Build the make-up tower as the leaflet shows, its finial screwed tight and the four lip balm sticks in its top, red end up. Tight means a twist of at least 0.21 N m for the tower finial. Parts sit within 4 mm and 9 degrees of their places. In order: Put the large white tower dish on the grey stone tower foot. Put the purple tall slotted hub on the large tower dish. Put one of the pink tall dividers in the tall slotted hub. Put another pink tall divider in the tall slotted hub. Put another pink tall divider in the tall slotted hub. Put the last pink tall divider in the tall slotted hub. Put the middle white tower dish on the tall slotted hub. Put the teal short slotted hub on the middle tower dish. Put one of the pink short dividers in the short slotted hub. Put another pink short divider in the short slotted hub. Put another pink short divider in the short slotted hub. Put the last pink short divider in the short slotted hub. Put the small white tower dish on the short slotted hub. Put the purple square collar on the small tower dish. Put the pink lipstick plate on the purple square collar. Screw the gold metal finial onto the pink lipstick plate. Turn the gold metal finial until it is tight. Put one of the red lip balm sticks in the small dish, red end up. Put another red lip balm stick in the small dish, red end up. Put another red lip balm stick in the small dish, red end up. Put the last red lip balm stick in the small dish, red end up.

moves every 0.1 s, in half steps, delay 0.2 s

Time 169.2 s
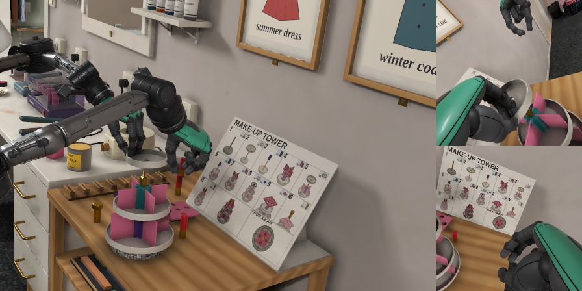C518 R491595506487595527589500546014t515532625i524561625m506561625r490540566l479539559e418571423 L456608555527595486414530542000t515460624i524447625m506447625r490457556l478458551e376573644

hold
hold
hold
L496510498504500502500
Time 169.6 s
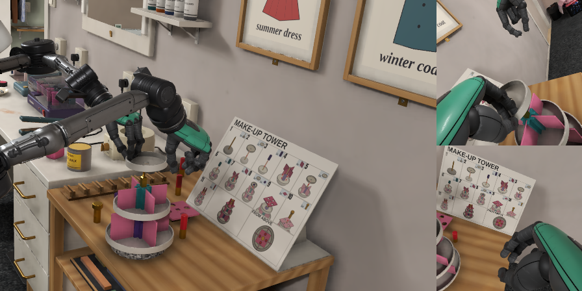C518 R491595507487596527589500546014t515532625i524561625m506561625r490540566l479539559e418571423 L456609554527595486415531542000t515460624i523446625m506448625r490457556l478458551e376573644

L494522496506500506500
L496530494506500510500
L498532498506500512500
L500524500508500514500
